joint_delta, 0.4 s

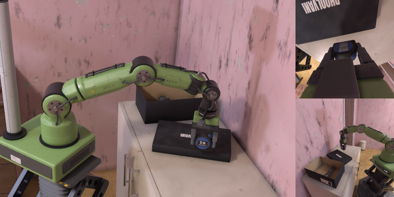R joints 56 62 1 52 3 66 -78, 328 -457 879, 0 0 -100, 34 -94 0, 72. Torso joints 177. Camera -986 -923 1799, 77 42 -48, 51 -86 5

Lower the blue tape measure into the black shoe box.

R417398544604583495647489
